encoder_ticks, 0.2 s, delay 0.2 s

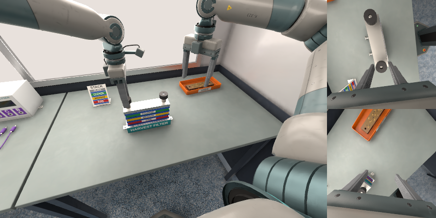R joints 130 61 -113 109 -69 96 113, 517 -385 229, -1 0 -100, -93 -38 0, 100. L joints 126 -1 -121 85 133 -68 142, 576 -82 176, -1 0 -100, -97 25 1, 53. Torso joints 590. Base. Head -26 43. Camera 129 -39 520, 65 -32 -69, -44 -90 0
3524,2742,763,3291,1268,3139,3339,100,3482,2037,667,3014,3558,1273,3666,53,590,0,0,2048,1750,2538

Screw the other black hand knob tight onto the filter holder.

3525,2742,764,3291,1269,3140,3339,100,3441,2062,734,3018,3487,1228,3356,34,589,0,0,2048,1751,2538
